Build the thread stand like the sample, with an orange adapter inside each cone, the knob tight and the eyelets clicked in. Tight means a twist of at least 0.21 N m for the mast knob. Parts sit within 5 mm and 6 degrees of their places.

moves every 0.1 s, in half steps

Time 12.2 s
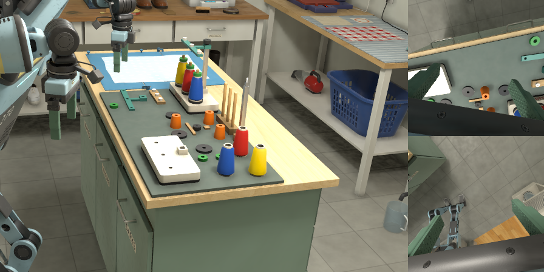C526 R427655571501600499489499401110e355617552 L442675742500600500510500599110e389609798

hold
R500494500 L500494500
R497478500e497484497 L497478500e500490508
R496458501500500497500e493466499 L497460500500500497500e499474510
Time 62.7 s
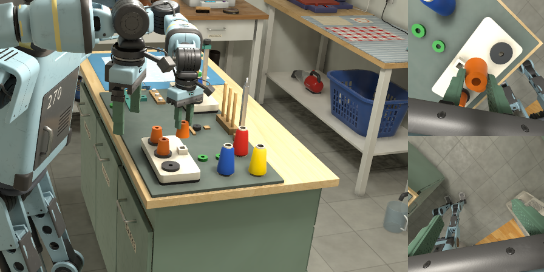C526 R467633536501600499482499402110e392589527 L497697673500600500426500432034e478631749

L456502414499514499500e525498432
L467508439499510499500e518502450
L481512465499506501500e511506469
L493508484
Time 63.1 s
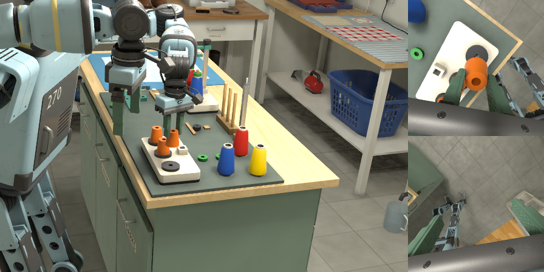C526 R467633535500600499482499402110e392589527 L491699662500600500422500437034e482631738

hold
hold
hold
L500512500
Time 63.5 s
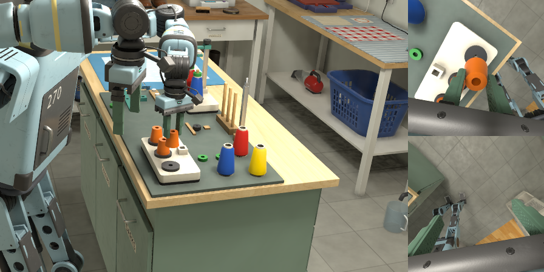C526 R467633536501600499482499402110e392589527 L490699661500600499422499437034e482631737

L500528500
L499548501
L499560501
L500560500
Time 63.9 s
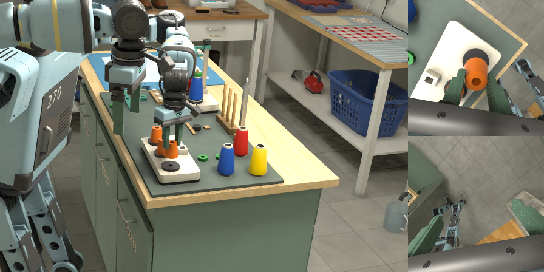C526 R467633536501600499482499402110e392589527 L490710661500600499422499437034e483636737

L500552500
L500536500
L500520500501500499518
L500508500
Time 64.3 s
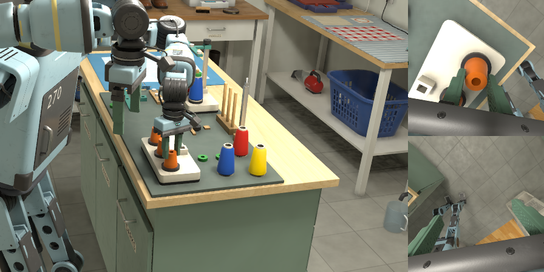C526 R467632536501600499482499402110e392589527 L490716661500600500422500437040e483641735

hold
hold
hold
hold
L500482500
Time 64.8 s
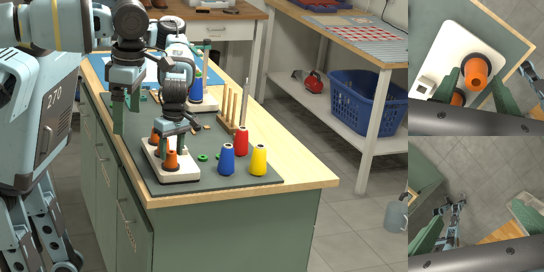C526 R467633536501600499482499402110e392589527 L490716661500600500422500437052e483641735

L501464504
L511458525
L524462549
L536464575e476476567
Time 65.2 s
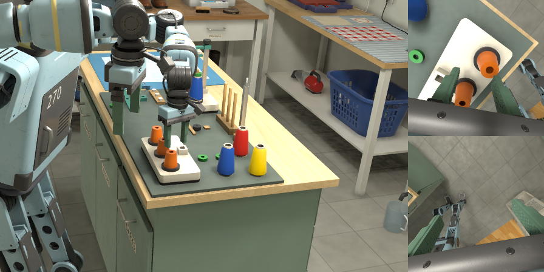C526 R467633535501600499482499402110e392589527 L494708668500600500422500437052e482637741

L540470590499500501480e469478574
L546474596
L547474597
L544478597
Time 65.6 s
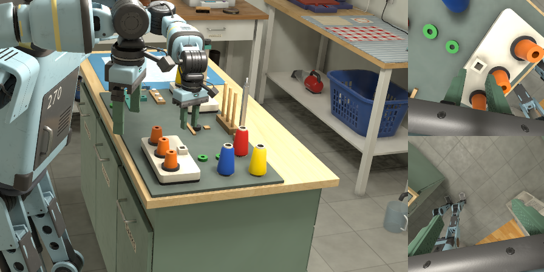C526 R467632536501600499482499402110e392589527 L504702689500600499422499437032e474634757

L547478597503500500500
L547478597
L544480597
L546482599e466494537
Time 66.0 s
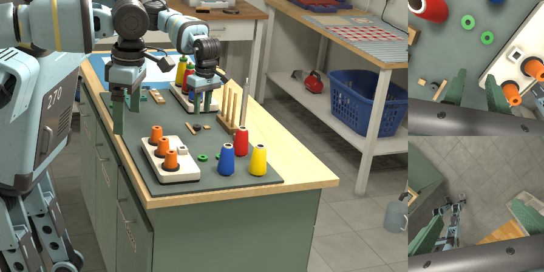C526 R467633536501600499482499402110e392589527 L514697710500600499422500437032e466634769

L546480599e472492528
L547480597
L546484599
L547482597
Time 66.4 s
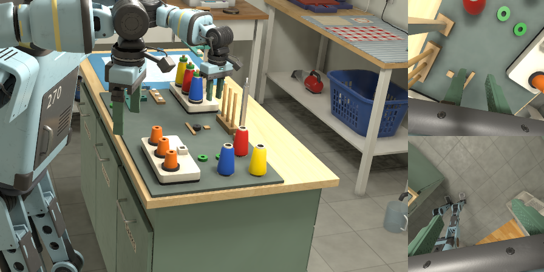C526 R467633536501600499482499402110e392589527 L525693732500600499422500437032e461633774

L546482596
L544484597
L544484597
L544486592
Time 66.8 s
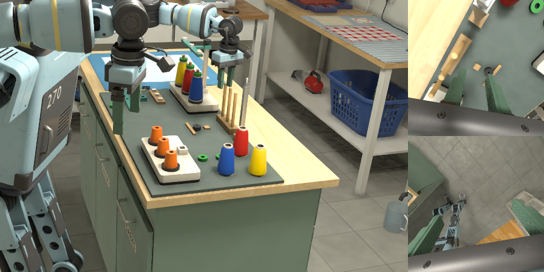C526 R467633536501600499482499402110e392589527 L535689753500600499422500437032e461634775

L540490582
L529496559
L519502535
L509502517
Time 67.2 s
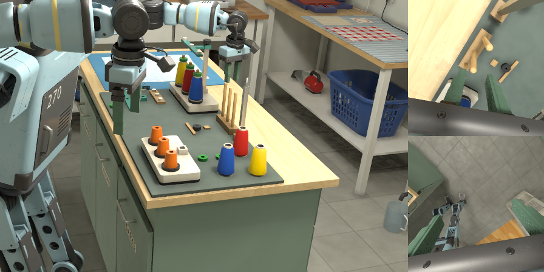C526 R467633536501600499482499402110e392589527 L541689764500600499422500437032e464634772

hold
hold
hold
L501518501e500498500
L500538503
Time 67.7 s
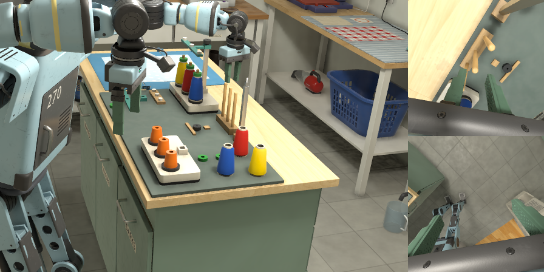C526 R467633536501600499482499402110e392589527 L541690764501600500422500437032e464634771

L500556503
L501562501
L500550500
L499530499500500500468
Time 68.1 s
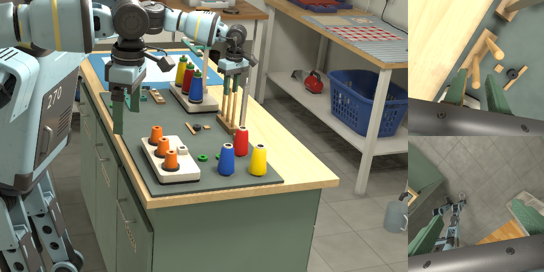C526 R467633536501600499482499402110e392589527 L541702765500600500422500437032e465638771

L500514500
L500506500
hold
hold
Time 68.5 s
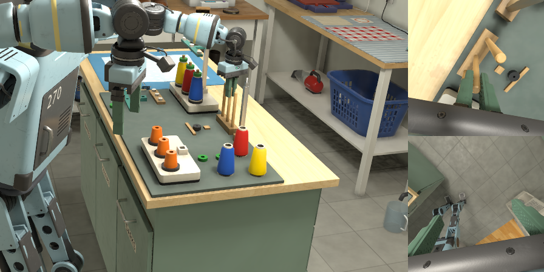C526 R467633536501600499482499402110e392589527 L541704765500600500422500437011e465639771

L500484500
L500462500
L499444496
L491440492
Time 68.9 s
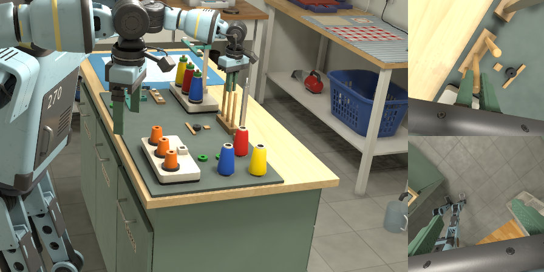C526 R467633536501600499482499402110e392589527 L541698765500600500422500437011e464636772

L472448472
L450458451
L436466440
L429470433
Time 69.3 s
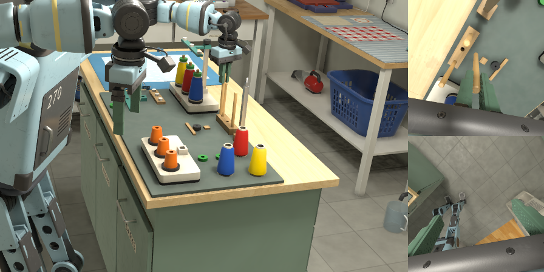C526 R467633536501600499482499402110e392589527 L531687755501600500422501437011e457633778

L427476428
L427476428e472490520
L427478428e476488516
L426478427
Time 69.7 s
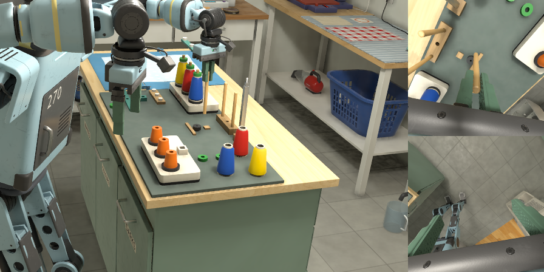C526 R467633536501600499482499402110e392589527 L515682740501600500422501437011e451631783

L425480425
L426480427499500501500
L426480427
L426480427
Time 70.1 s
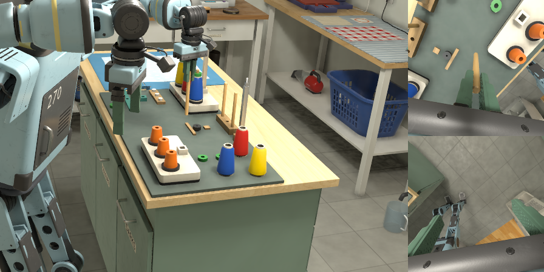C526 R467633536501600499482499402110e392589527 L499677725501600500422501437011e449630784

L425482425
L426484427e517476483
L430490431499500501500
L439494440
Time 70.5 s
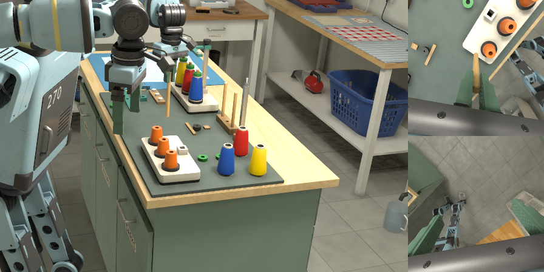C526 R467632536501600499482499402110e392589527 L484674712501600500422501437011e452626781

L459504459
L479512479
L491512492
hold
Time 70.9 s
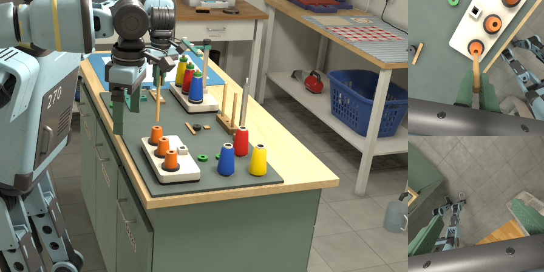C526 R467633536501600499482499402110e392589527 L476676704500600500422500437011e455625778

hold
hold
L503514500
L503528500500502500500
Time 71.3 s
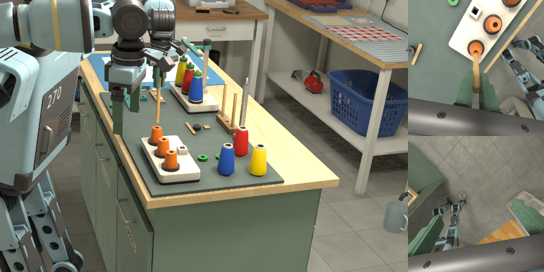C526 R467633536501600499482499402110e392589527 L477678704500600500422500437011e455625778

L501534501500514500500
L500534500500528500500
L500544500500534500500
L500554500500534500500
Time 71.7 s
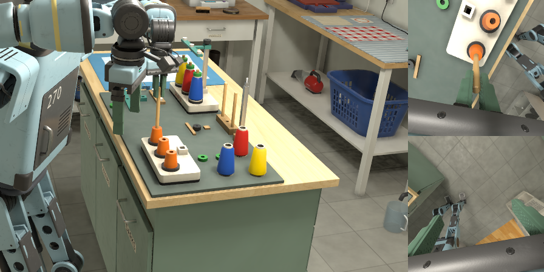C526 R467633536501600499482499402110e392589527 L477685704500600500413500451011e456629778

L500554500500534500500
L500546500500534500500e504512499
L500534500500534500500e503506500
L499524499499532499500
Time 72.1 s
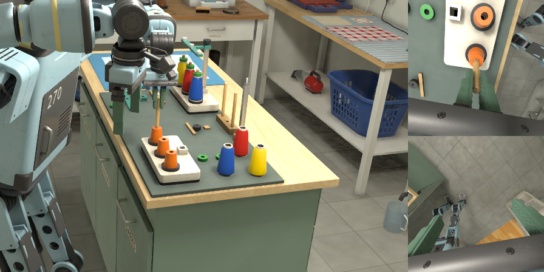C526 R467633536501600499482499402110e392589527 L477696704500600500402500478011e457632778

L500526500500520500500
L500530500
L500528500
L500520500
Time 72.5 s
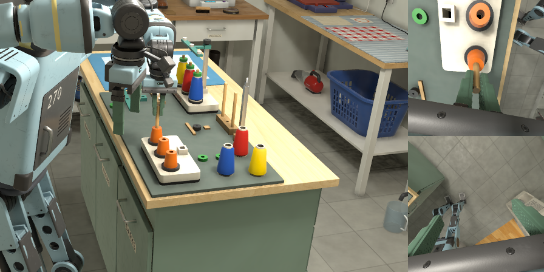C526 R467633536501600499482499402110e392589527 L477701704500600500401500484011e458635778

hold
hold
hold
hold
L500506500500500500517
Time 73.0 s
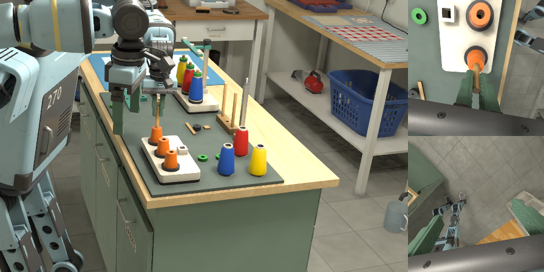C526 R467633536501600499482499402110e392589527 L477701704500600500401500484011e458635778

hold
hold
hold
hold
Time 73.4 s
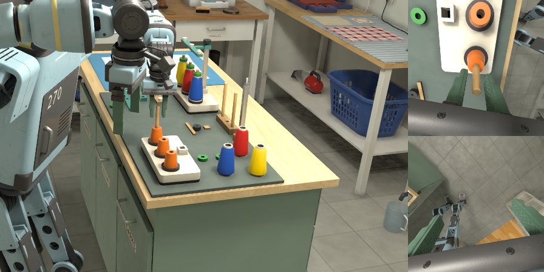C526 R467633536501600499482499402110e392589527 L477702704500600500401500484028e458636778

L500498500
hold
hold
hold
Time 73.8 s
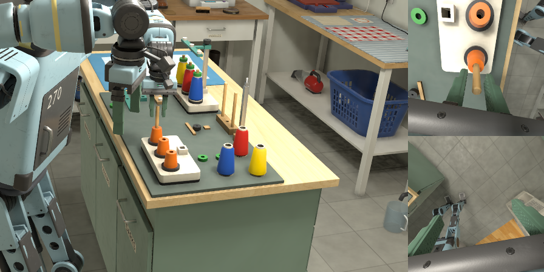C526 R467633536501600499482499402110e392589527 L477702704500600500401500484028e458635778

hold
hold
hold
L500498500
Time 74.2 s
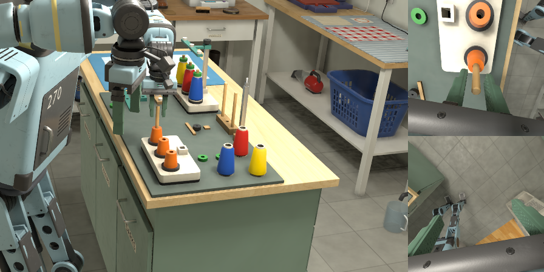C526 R467633536501600499482499402110e392589527 L477702704500600500401500484028e458635778

L500482500
L501464501
L510446513
L521438527
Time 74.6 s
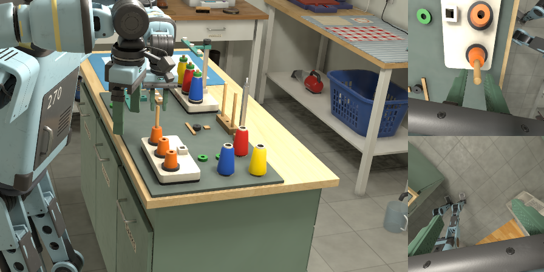C526 R467633536501600499482499402110e392589527 L478695705500600500401500484028e456633779

L538448549500496500500
L554464568500494500504e462494527
L563478579499494501500e463500526
L564486580500494500500e470502519
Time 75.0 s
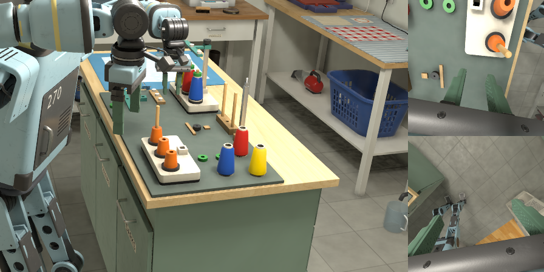C526 R467633536501600499482499402110e392589527 L487686716500600500402500481032e449632784

L564494580501492501500
L566494579501490499500
L564502580501490499500
L564502580501488499500
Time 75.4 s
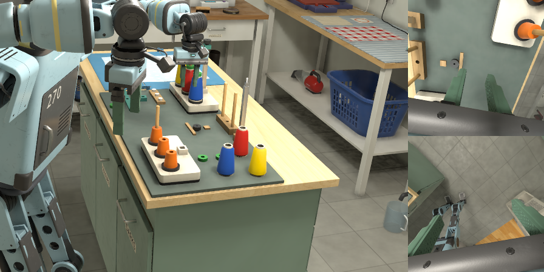C526 R467633536501600499482499402110e392589527 L501685733500600499403500475032e445633787

L564504580500488500500
L564504580500488500500
L566504579501490499500
L564504577501490499500
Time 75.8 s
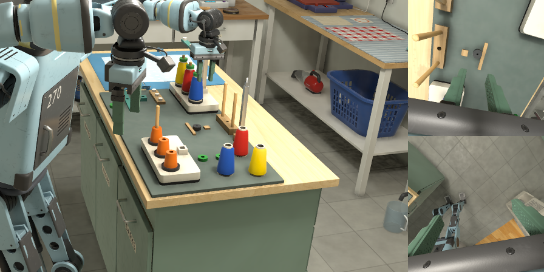C526 R467633536501600499482499402110e392589527 L517686753500600499406499466032e448634785

L564506577501492499500e531492480
L564506577501494499500
L560506573501496499500
L554508565501496499500
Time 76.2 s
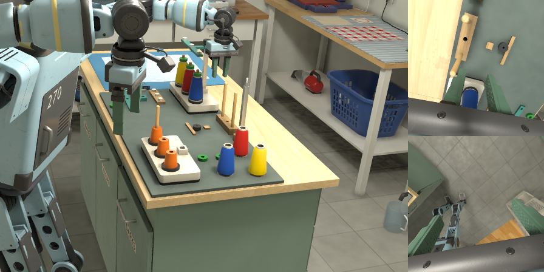C526 R467633536501600499482499402110e392589527 L529687767500600499408499461032e455633780

L538512544
L523512525
L511506511
hold
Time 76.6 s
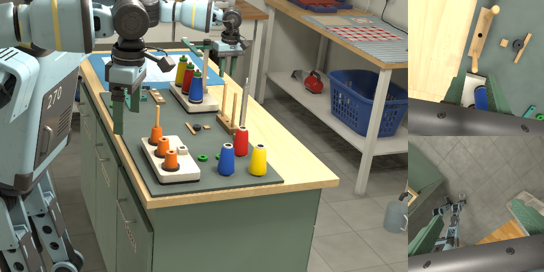C526 R467633536501600499482499402110e392589527 L537689776500600499408500460032e460634776

L501500499500498500500
hold
hold
L501518501
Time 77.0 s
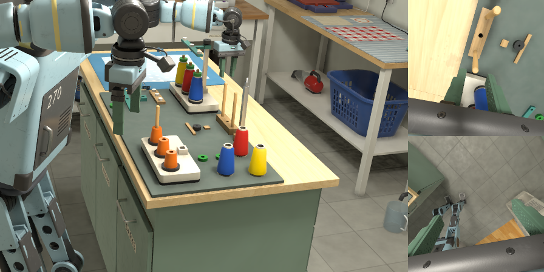C526 R467633536501600499482499402110e392589527 L537689776500600499409500459032e460634776

L500538503
L501556501
L500562500
L500550500
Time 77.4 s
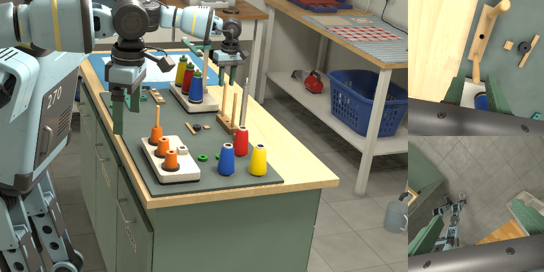C526 R467633536501600499482499402110e392589527 L537700777500600499409500459032e460638775

L500530500500500500468
L500514500
hold
L500502500
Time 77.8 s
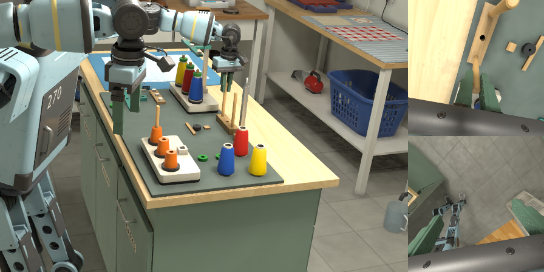C526 R467633536501600499482499402110e392589527 L537704777500600499409500459011e461640775

hold
hold
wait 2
L500480500
L500460500
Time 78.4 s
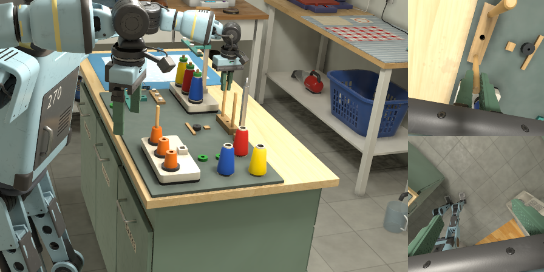C526 R467633536501600499482499402110e392589527 L537701777500600499409500459011e461639775

L497444494
L491440483
L477448458
L461462431e470478524
